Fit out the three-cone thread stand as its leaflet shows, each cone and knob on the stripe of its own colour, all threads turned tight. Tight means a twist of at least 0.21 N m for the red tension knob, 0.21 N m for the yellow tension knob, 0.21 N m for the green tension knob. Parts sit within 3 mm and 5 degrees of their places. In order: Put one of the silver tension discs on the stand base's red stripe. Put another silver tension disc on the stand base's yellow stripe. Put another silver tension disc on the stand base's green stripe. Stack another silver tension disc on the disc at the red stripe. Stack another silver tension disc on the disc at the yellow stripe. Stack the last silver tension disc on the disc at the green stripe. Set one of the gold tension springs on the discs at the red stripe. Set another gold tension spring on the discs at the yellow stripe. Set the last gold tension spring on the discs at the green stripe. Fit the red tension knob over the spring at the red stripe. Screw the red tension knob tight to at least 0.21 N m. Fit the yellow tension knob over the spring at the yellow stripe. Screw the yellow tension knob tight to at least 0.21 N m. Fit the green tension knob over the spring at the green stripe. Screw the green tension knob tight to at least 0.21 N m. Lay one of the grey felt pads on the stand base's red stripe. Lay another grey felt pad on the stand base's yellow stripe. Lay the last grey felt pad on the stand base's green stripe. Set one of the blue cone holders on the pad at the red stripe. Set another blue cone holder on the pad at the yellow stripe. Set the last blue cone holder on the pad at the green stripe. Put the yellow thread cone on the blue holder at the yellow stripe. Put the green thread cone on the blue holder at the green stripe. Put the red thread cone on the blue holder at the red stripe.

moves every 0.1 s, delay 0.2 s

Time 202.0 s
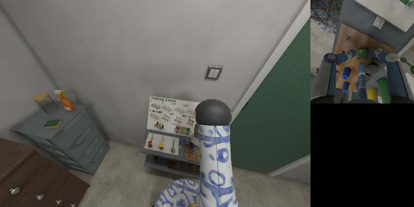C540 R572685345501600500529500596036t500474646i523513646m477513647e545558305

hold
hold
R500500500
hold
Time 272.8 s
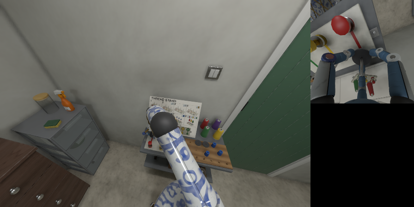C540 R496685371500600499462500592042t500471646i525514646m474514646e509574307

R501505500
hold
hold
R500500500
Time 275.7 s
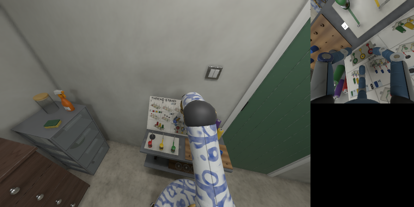C540 R557660372499600500484500599057t500463647i532518646m468518646e539557304

R543521477500505500500
R542523478500505500500e517505506
R538524481500504500500
R531523485500503499500
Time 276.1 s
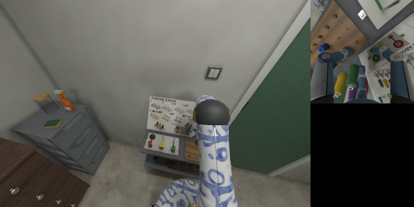C540 R576669363500600501491499600057t500463647i532518646m468518646e547558305

R519518490
R507513496
R501506499
R500502500
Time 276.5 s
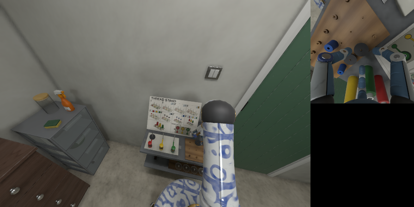C540 R587678357500600500495500600057t500463647i532518646m468518646e553561308

hold
hold
hold
R501505500
R501511500
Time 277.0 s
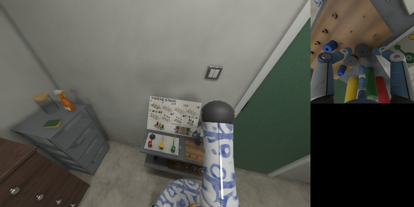C540 R587680357501600500495500600057t500463647i532518646m468518646e553561308

R501516500
R500518500
R500515500
R500509500
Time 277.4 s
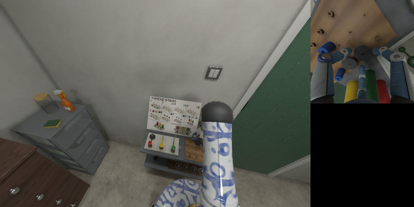C540 R587686357501600500495500600057t500463647i532518646m468518646e554565311

hold
R500501500
hold
hold
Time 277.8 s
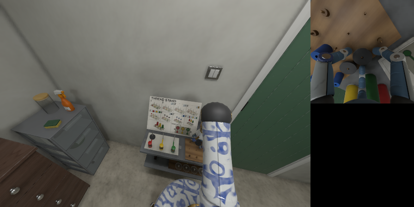C540 R587689357501600500495500600057t500463647i532518646m468518646e555566312

Rt500503500i498499500m502499500
Rt500505500i496498500m504498500
Rt500505500i496498500
Rt500505500i496498500m504498500
Rt500505500i496498500m504498500
Rt500505500i496498500
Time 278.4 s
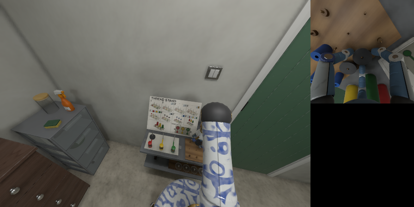C540 R587689357501600500495500600048t500469647i528516646m472516646e555566312

Rt500501500i499499500m499500500
Rt500505498i494497498m506497498
Rt500510496i488493495m512493495
Rt500514494i483490493m517490493
R500498500
R500493500t500513495
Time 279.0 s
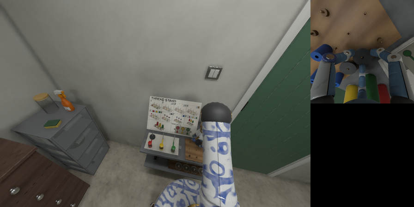C540 R587689357501600500495500600042t500472646i526515646m474515646e555566312

R498488500m515492494
R487482502500498500500
R475478504499496500500
R464474506499493500500
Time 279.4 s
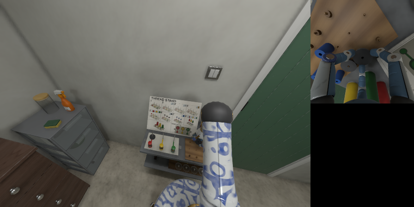C540 R585684357501600501494499600042t500472646i526515646m475514646e553563310

R458472508500490501500
R455472508500488501500
R453474508500488500500
R451477508500489500500e476491487
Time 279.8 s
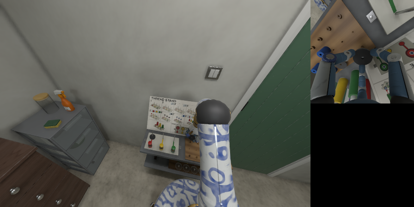C540 R568672360500600500480500598042t500472646i526515646m475514646e544556304

R450481507499489500500
R449485507499488500500
R448489507500488501500
R447494506500489501500
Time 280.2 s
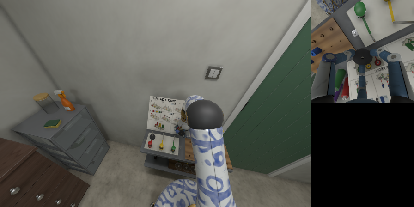C540 R546663363501600500464500593042t500472646i526515646m475514646e534553299

R449500505500489500500
R454506505500491500500t500512496i484490493m515493494
R462511504500493501500
R478511502
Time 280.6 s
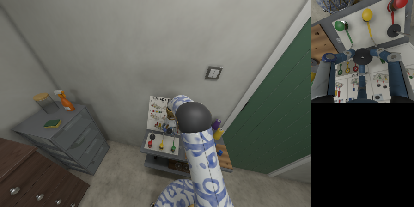C540 R524663366501600500449500586042t500472646i526515646m475514645e526555299

R492509500
R499505500
hold
hold
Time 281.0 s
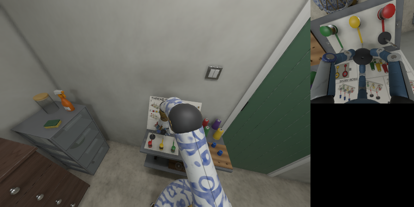C540 R518667366500600500446500584042t500472646i526515646m475515645e524558300

hold
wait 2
R501502499
R501503499
R501503499
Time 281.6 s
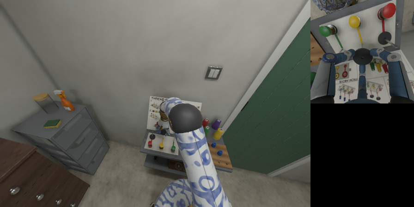C540 R518667366500600500447500585042t500472646i526515646m475515645e524558300

R500502500
R500501500
R500501500
R500502500
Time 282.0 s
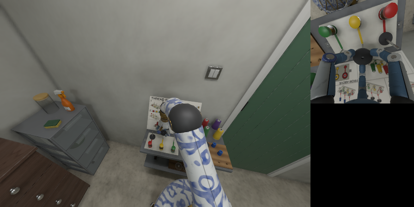C540 R518668366500600500447500585042t500472646i526515646m475515645e524558301

R500502500
R500502500
hold
R500501500
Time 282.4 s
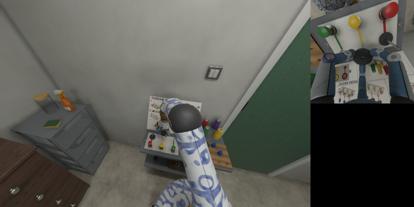C540 R518669366500600500447500585042t500472646i526515646m475515645e524558301

hold
hold
hold
R500506500
R500514500e494507505
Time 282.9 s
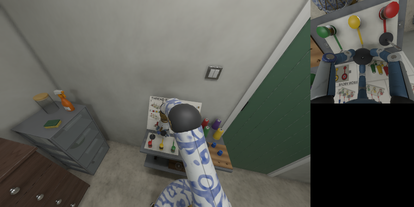C540 R518670366500600500447500585042t500472646i526515646m475515645e524558301

R501524500
R500530500
R501531499
R500527499
